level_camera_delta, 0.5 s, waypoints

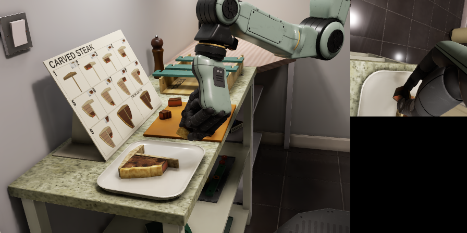R 9 350 744, -59 78 20, 40 50 -77, 6, tips 20 38 148, 21 72 150, 8 54 76, -13 52 68. Camera 437, -3 39 92, 100 7 0

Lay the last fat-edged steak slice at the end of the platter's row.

R487507471504467490494t500506499i501495498m500500500r500500500
